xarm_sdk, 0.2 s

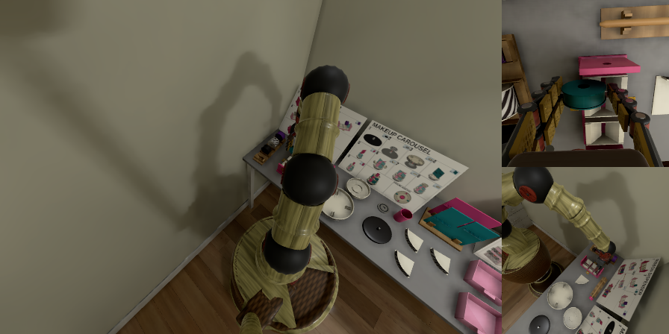R 350 -523 73, -1 0 -100, -100 -4 1, 61. Base. Camera 27 135 932, 40 -38 -83, -69 -72 0
arm.set_servo_cartesian([349.5, -523.1, 73.3, 179.7, 0.2, -88.0])
arm.set_gripper_position(391)
base.move(0.0, 0.0, 0.0)

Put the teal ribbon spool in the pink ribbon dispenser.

arm.set_servo_cartesian([349.7, -523.4, 73.3, 179.8, 0.3, -88.0])
arm.set_gripper_position(340)
